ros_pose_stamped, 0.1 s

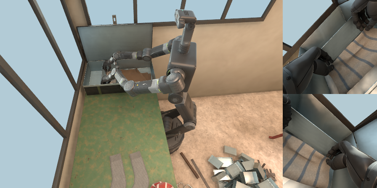R 697 -211 860, 12 4 -99, 94 32 12, 3, tips 15 40 123, 22 58 126, 5 57 124, -13 59 122, -29 61 110. L 630 -27 860, 12 0 -99, -99 -6 -12, 4, tips 16 -39 123, 21 -59 126, 4 -57 124, -13 -58 121, -29 -61 110. Base. Camera 65 889 1933, 15 -62 -77, -97 -23 0
right_pose: {position: {x: 0.6966, y: -0.2111, z: 0.8598}, orientation: {x: 0.583, y: 0.810, z: 0.048, w: 0.036}}
right_gripper: {position: 0.0025}
right_thumb: {thumb_x: 0.0154, thumb_y: 0.0397, thumb_z: 0.1228}
right_index: {index_x: 0.0218, index_y: 0.0575, index_z: 0.1256}
right_middle: {middle_x: 0.0047, middle_y: 0.0570, middle_z: 0.1241}
right_ring: {ring_x: -0.0131, ring_y: 0.0587, ring_z: 0.1220}
right_little: {little_x: -0.0289, little_y: 0.0612, little_z: 0.1102}
left_pose: {position: {x: 0.6304, y: -0.0272, z: 0.8598}, orientation: {x: -0.726, y: 0.685, z: -0.044, w: 0.042}}
left_gripper: {position: 0.0038}
left_thumb: {thumb_x: 0.0162, thumb_y: -0.0392, thumb_z: 0.1233}
left_index: {index_x: 0.0208, index_y: -0.0589, index_z: 0.1259}
left_middle: {middle_x: 0.0043, middle_y: -0.0570, middle_z: 0.1237}
left_ring: {ring_x: -0.0127, ring_y: -0.0577, ring_z: 0.1212}
left_little: {little_x: -0.0288, little_y: -0.0613, little_z: 0.1105}
base: {forward: 0.0000, left: 0.0000, turn_left: 0.000}

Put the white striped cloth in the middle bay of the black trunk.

right_pose: {position: {x: 0.6970, y: -0.2110, z: 0.8607}, orientation: {x: 0.583, y: 0.810, z: 0.049, w: 0.037}}
right_gripper: {position: 0.0328}
right_thumb: {thumb_x: 0.0147, thumb_y: 0.0230, thumb_z: 0.1244}
right_index: {index_x: 0.0204, index_y: 0.0711, index_z: 0.1249}
right_middle: {middle_x: 0.0037, middle_y: 0.0708, middle_z: 0.1248}
right_ring: {ring_x: -0.0126, ring_y: 0.0671, ring_z: 0.1216}
right_little: {little_x: -0.0281, little_y: 0.0709, little_z: 0.1097}
left_pose: {position: {x: 0.6327, y: -0.0257, z: 0.8612}, orientation: {x: -0.725, y: 0.686, z: -0.044, w: 0.043}}
left_gripper: {position: 0.0318}
left_thumb: {thumb_x: 0.0147, thumb_y: -0.0232, thumb_z: 0.1240}
left_index: {index_x: 0.0209, index_y: -0.0701, index_z: 0.1250}
left_middle: {middle_x: 0.0042, middle_y: -0.0703, middle_z: 0.1247}
left_ring: {ring_x: -0.0132, ring_y: -0.0706, ring_z: 0.1217}
left_little: {little_x: -0.0282, little_y: -0.0685, little_z: 0.1096}
